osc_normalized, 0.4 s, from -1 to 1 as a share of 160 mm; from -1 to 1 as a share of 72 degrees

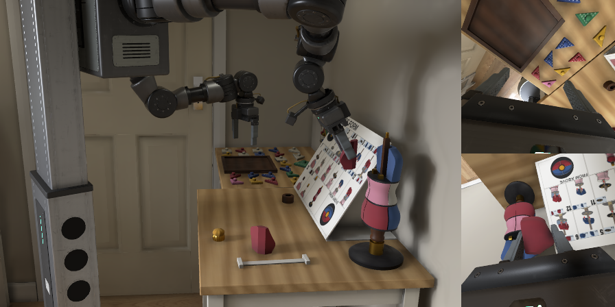R 454 -482 254, 43 -24 -87, 50 87 1, 51. L 570 134 142, 0 0 -100, 0 -100 0, 110. Base. Camera -397 -1294 556, 52 81 -26, 84 -53 1

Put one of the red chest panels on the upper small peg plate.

[0.089, -0.243, 0.108, -0.004, 0.002, 0.013, 0.16, 0.000, 0.000, 0.000, 0.000, 0.000, 0.000, -1.00, 0.000, 0.000, 0.000]
